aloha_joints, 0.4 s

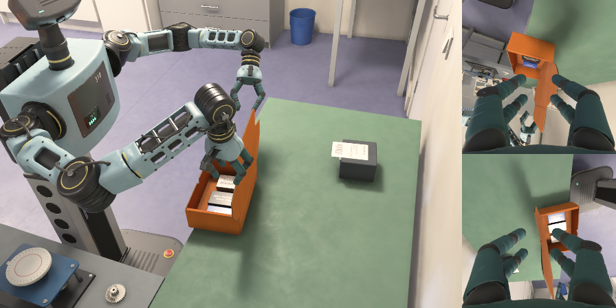R joints 91 32 -68 74 91 -105 -125, 556 -159 1095, 2 16 -99, -98 21 2, 38, tips 19 -27 131, 19 27 131, -19 27 131, -19 -27 131. L joints 56 63 -50 89 119 -79 -145, 505 234 1010, 4 -74 -67, 97 20 -16, 38, tips 19 27 131, 19 -27 131, -19 -27 131, -19 27 131. Torso joints 698. Base. Camera 785 -839 1770, -23 72 -65, 97 25 -7
[0.979, 1.102, -0.870, 1.554, 2.073, -1.386, -2.539, 0.34, 0.019, 0.027, 0.131, 0.019, -0.027, 0.131, -0.019, -0.027, 0.131, -0.019, 0.027, 0.131, 1.587, 0.559, -1.179, 1.285, 1.583, -1.831, -2.186, 0.34, 0.019, -0.027, 0.131, 0.019, 0.027, 0.131, -0.019, 0.027, 0.131, -0.019, -0.027, 0.131, 0.698, 0.000, 0.000, 0.000]

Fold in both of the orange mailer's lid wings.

[0.932, 1.020, -0.828, 1.468, 2.087, -1.254, -2.704, 0.34, 0.019, 0.027, 0.131, 0.019, -0.028, 0.132, -0.019, -0.028, 0.131, -0.019, 0.028, 0.131, 1.525, 0.592, -1.224, 1.347, 1.568, -1.744, -2.173, 0.34, 0.019, -0.027, 0.131, 0.019, 0.028, 0.131, -0.019, 0.027, 0.131, -0.019, -0.027, 0.131, 0.699, 0.000, 0.000, 0.000]
